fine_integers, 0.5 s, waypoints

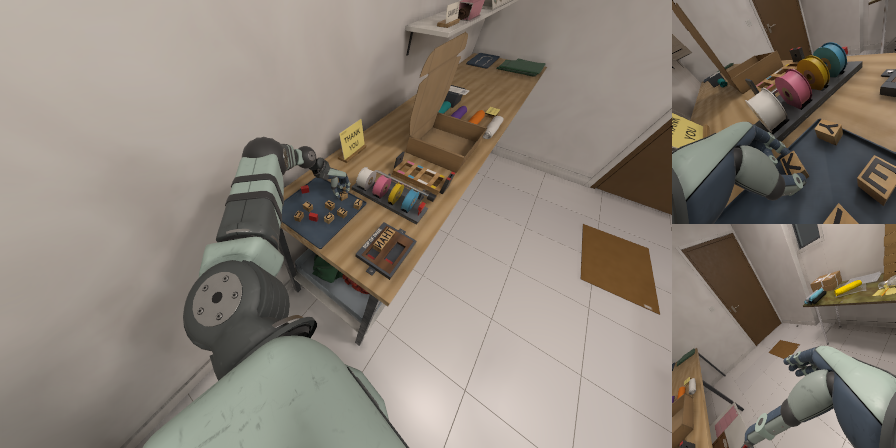R 460 -225 385, 68 65 -33, 61 -76 -24, 81, tips 13 -10 103, 18 89 104, 3 90 105, -11 90 102. L 524 513 28, -2 -38 -92, -100 3 1, 15, tips 12 -20 104, 13 -58 105, 6 -36 61, -8 -34 55. Base. Head 49 51. Camera 102 58 621, 40 47 -78, 76 -65 0
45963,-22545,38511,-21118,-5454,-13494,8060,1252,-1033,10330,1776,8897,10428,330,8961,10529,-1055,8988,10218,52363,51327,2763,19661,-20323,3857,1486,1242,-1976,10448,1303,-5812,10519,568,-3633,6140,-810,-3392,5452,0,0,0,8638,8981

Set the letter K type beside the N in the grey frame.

45968,-22515,38516,-21107,-5451,-13504,8060,1251,-1032,10330,1776,8896,10428,329,8961,10529,-1056,8988,10219,52266,50966,4857,19414,-20503,3815,0,1390,-3673,9950,1490,-4163,10019,573,-3641,5578,-809,-3393,5099,7,-15,1,8633,8980
